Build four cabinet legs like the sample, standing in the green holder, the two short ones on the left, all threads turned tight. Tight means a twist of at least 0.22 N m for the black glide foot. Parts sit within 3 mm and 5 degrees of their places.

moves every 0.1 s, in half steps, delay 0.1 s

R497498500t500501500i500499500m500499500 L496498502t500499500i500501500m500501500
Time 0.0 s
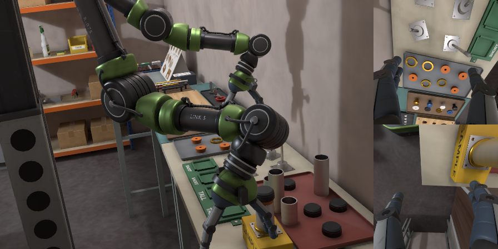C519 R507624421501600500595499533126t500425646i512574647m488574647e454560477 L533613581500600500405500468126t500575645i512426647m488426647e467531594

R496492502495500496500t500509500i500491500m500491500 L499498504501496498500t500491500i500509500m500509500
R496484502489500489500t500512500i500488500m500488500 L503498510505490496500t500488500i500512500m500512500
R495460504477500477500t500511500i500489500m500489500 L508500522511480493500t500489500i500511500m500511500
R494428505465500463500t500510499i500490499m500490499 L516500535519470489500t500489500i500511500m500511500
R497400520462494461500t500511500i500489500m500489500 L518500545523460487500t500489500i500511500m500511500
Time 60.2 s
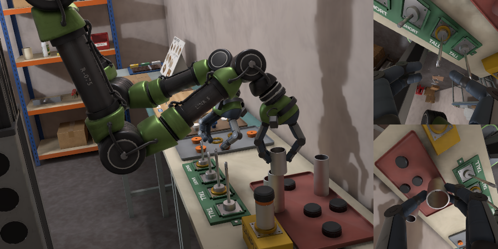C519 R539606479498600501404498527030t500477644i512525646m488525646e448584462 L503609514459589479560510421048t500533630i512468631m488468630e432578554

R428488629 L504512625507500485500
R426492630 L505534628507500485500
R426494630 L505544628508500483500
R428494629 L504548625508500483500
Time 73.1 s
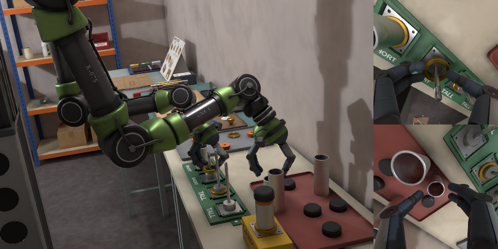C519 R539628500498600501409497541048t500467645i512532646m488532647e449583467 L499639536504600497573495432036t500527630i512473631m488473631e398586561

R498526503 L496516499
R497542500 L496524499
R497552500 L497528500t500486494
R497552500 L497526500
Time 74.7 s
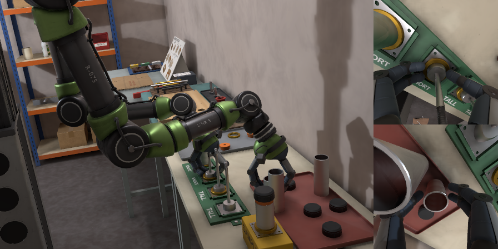C519 R539640500498600501409497542048t500467646i512532646m488532647e448584467 L499645536504600497573495432037t500527629i512473631m488473631e398586561

Lt500504500i500496500m500496500
Lt500504500i500495500
Lt500504500m500497500
Lt500502500i500496500m500497500
L497498500i500497501
L499484502
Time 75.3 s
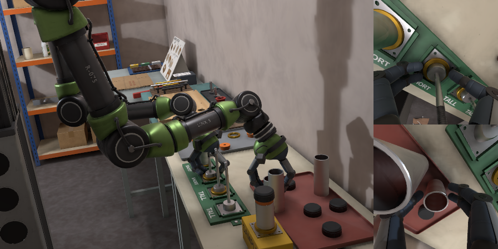C519 R539640500498600501409497542048t500467646i512532646m488532647e448584467 L499645536504600497573495432046t500532629i512469631m488469631e398586561

L499464504i500498501
L503428512498496499500i500499500m500501500
L508400526500492500500i500501499
L516390551500484500500i500502499
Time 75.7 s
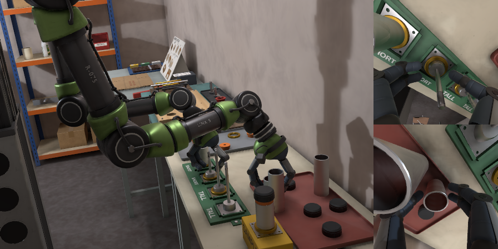C519 R539640500498600501409497542048t500467646i512532646m488532647e448584467 L499639537504600497574494433047t500532629i512467631m488468631e398586561

L523396574500476500500
L531422600500468500500
L537448618500464500500
L542476629502460501500
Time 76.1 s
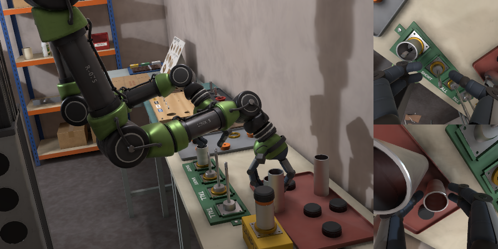C519 R539640500498600501409497542048t500467646i512532646m488532647e448584467 L503624549505600497582494443046t500532629i512469631m488469631e400586561

L542498632502460501500
L542514632502460501500
L541526633503460500500
L541534633503460500500
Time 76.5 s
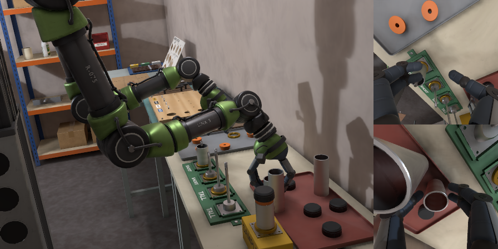C519 R539640500498600501409497542048t500467646i512532646m488532647e448584467 L510623570505600498592495462046t500532629i512469631m488469631e406586563

L540540630501458498500
L540542630501460498500
L540544628501460498500
L540544630503460500500
